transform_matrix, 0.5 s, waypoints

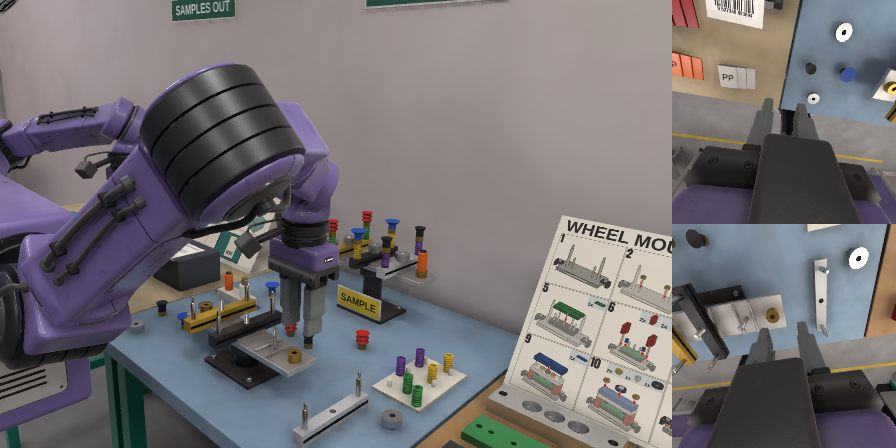R 390 -262 133, 0 1 -100, 3 -100 -1, 34. L 352 193 171, 0 0 -100, 3 -100 0, 28. Base. Camera -80 -779 477, 69 67 -27, 70 -71 4
right matrix: 0.999 0.034 0.004 0.390 0.034 -0.999 0.010 -0.262 0.004 -0.010 -1.000 0.133; gripper: 0.034
left matrix: 1.000 0.030 0.000 0.352 0.030 -1.000 -0.001 0.193 0.000 0.001 -1.000 0.171; gripper: 0.028
base: 0.000 0.000 0.000

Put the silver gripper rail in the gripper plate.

right matrix: 0.999 0.032 0.001 0.389 0.032 -0.999 -0.003 -0.332 0.001 0.003 -1.000 0.077
left matrix: 1.000 0.031 0.000 0.352 0.031 -1.000 0.001 0.193 0.000 -0.001 -1.000 0.171
